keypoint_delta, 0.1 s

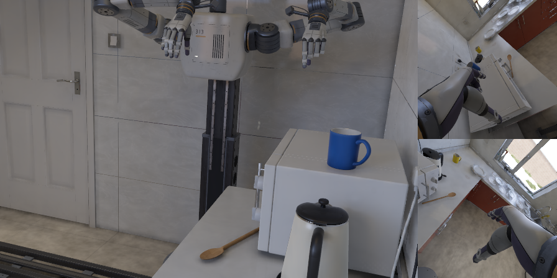R -90 121 1576, 0 100 0, -31 0 -95, 96, tips 15 -12 123, 21 106 124, 4 106 125, -13 107 122, -28 104 102. L 335 131 1526, 0 100 0, 31 0 95, 72, tips 15 12 123, 16 -105 124, 6 -44 75, -10 -40 70, -22 -39 61. Base. Camera 636, 1 26 97, 100 -5 0

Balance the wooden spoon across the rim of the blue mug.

R500500500 L500500500501500504499500496t500500500i500500500m500500499r500500497l500500499 B500500494
